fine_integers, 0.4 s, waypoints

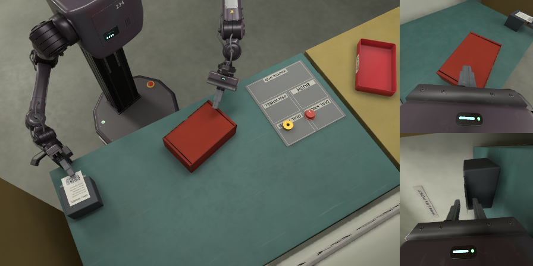R 366 -471 855, 100 -7 0, 0 0 -100, 30. L 565 86 933, 33 -73 -60, -91 -42 0, 0. Base. Camera 989 -393 2078, -31 28 -91, 70 71 -2
36638,-47053,85469,-11739,12562,-12580,3006,56467,8625,93272,20607,-13223,10262,0,0,0,0

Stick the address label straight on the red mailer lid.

36667,-47003,85523,-11741,12564,-12582,6,56473,8618,93267,20604,-13220,10264,24,7,20,-2
